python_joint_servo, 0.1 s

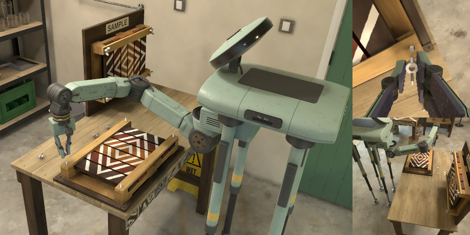R joints 9 107 -81 83 -74 100 -75, 683 319 127, 0 0 -100, 47 88 0, 14. Torso joints 590. Base. Camera -216 1241 1006, 37 -79 -49, -88 -46 7
arm.servo_j([0.150, 1.866, -1.418, 1.442, -1.289, 1.752, -1.314])
arm.gripper.move(0.014)
torso.move(0.590)
base.move(0.000, 0.000, 0.000)

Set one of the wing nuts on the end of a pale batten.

arm.servo_j([0.151, 1.862, -1.421, 1.459, -1.290, 1.745, -1.300])
arm.gripper.move(0.007)
